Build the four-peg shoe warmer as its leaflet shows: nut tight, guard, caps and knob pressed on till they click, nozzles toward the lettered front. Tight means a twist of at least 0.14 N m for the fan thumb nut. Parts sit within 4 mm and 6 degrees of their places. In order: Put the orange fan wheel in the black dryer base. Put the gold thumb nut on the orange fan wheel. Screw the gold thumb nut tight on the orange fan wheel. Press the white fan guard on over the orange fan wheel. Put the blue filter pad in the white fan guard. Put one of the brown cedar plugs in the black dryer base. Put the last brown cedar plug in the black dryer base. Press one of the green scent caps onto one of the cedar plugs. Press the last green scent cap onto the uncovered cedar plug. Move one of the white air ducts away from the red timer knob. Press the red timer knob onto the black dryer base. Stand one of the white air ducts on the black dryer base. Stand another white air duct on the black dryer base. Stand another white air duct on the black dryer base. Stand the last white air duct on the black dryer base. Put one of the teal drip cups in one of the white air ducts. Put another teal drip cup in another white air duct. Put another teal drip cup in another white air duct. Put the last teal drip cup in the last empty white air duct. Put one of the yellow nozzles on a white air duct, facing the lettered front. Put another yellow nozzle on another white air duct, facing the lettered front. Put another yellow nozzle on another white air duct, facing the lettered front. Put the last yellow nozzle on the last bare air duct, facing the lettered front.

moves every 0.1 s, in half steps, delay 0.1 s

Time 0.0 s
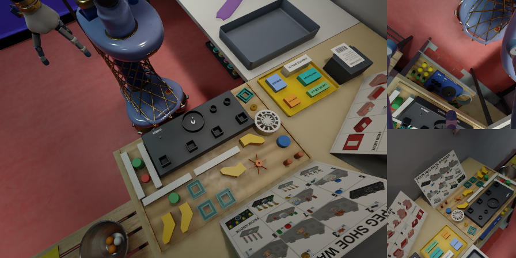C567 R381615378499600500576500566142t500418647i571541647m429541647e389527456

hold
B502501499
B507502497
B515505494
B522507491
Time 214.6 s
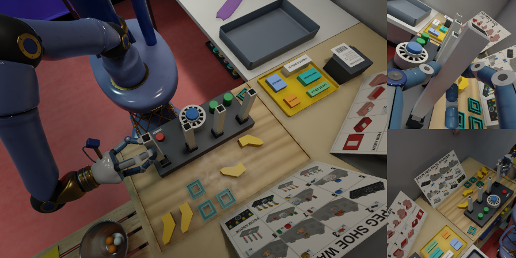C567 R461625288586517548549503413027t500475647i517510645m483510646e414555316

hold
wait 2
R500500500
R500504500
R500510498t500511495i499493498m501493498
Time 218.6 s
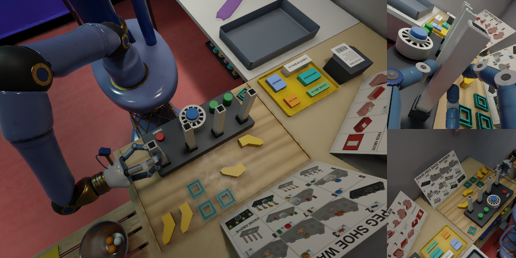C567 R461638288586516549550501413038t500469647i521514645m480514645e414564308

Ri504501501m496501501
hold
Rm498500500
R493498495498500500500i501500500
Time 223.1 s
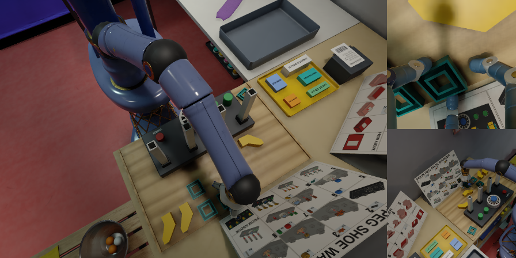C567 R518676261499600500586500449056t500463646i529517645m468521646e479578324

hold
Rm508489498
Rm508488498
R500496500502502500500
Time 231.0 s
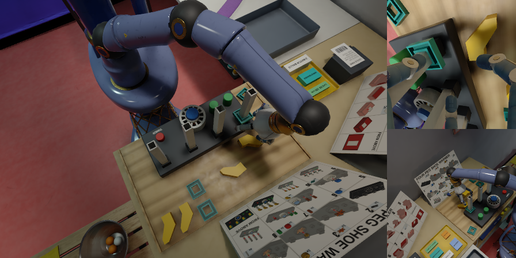C567 R537649310480593531465522409074t500455646i538522647m460522647e492572347

R458512403461450465500
R462512412469428478500
R464514418481414493500
R467516422492406501500
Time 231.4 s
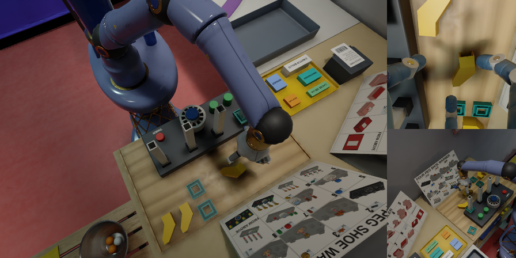C567 R528651286498600502515503401074t500455646i538522647m460522647e482560345

R461518423498406502500
R446520419502410500500
R432524415502424498500
R423528412499448494500
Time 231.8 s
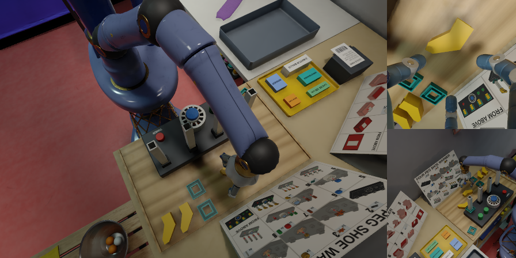C567 R520655271496600501569503428074t500455646i538522647m460522647e478564334

R424534420499470494500
R437538436499488496500
R460540459
R481538480498500500500e504522487
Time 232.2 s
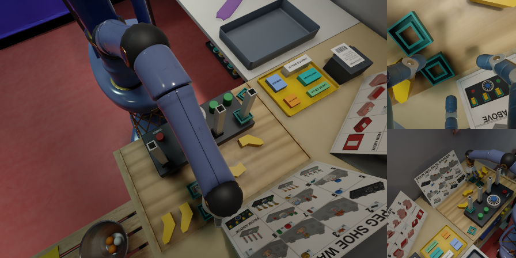C567 R504662254499600501586501449074t500455646i538522647m460522647e470569322

R495526495
R500512500
hold
hold
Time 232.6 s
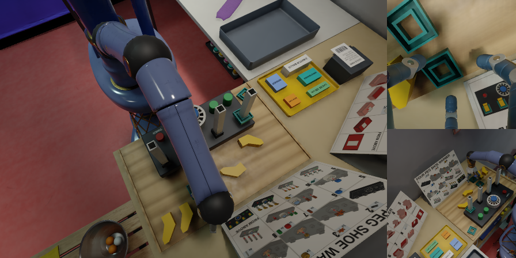C567 R502668252499600501586501449074t500455646i538522647m460522647e471572320

hold
R500506500
R500514500
R500526500
R500532502
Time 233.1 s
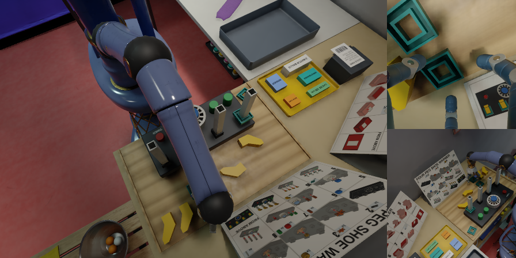C567 R502670252499600500586501449074t500455646i538522647m460522647e471574319

R500528500
R500518500
R498508500
hold
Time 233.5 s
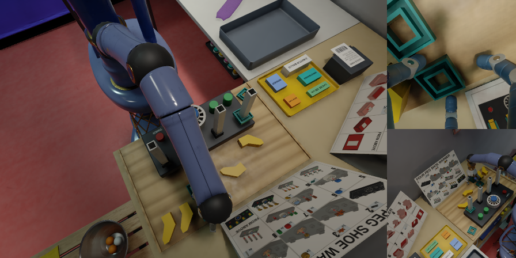C567 R502675252499600500586501449074t500455646i538522647m460522647e472576319

R500500500
Rt500502501i498498500m503499500
Rt500508501i493496500m508496500
Rt500512500i489494500m511494500
Rt500502499i497498499m503498499
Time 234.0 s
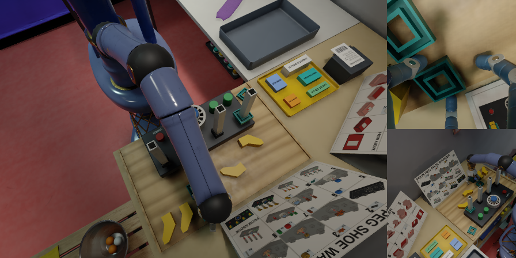C567 R502676252499600500586501449064t500460647i535520647m465520647e472576319

Rt500504498i494497498m506496498
Rt500508498i492495497m510493497
Rt500510498i491495497m510492497
Rt500510498i493496498m510491497
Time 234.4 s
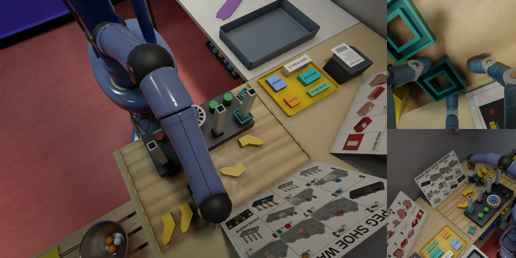C567 R502676252499600500586501449055t500462646i527516645m469520646e472576319

Rt500510498m509489497
hold
Rm509488497
R500496500
